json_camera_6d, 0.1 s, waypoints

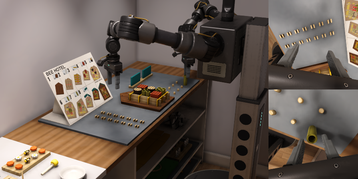R 338 -97 2572, 0 93 36, -17 -36 92, 42. L -107 -27 2045, 0 93 37, -53 -31 79, 68. Base. Camera 1681, 0 -93 -36
{"right": {"position": [0.338, -0.097, 2.572], "rotation": [-0.986, 0.059, -0.156, -0.167, -0.358, 0.919], "gripper": 0.042}, "left": {"position": [-0.107, -0.027, 2.045], "rotation": [-0.850, 0.190, -0.491, -0.527, -0.314, 0.790], "gripper": 0.068}, "base": [0.000, 0.000, 0.000]}

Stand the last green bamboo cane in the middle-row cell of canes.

{"right": {"position": [0.338, -0.097, 2.572], "rotation": [-0.988, 0.055, -0.147, -0.157, -0.358, 0.920], "gripper": 0.018}, "left": {"position": [-0.107, -0.027, 2.045], "rotation": [-0.850, 0.191, -0.491, -0.527, -0.315, 0.789], "gripper": 0.068}, "base": [0.000, 0.000, 0.000]}
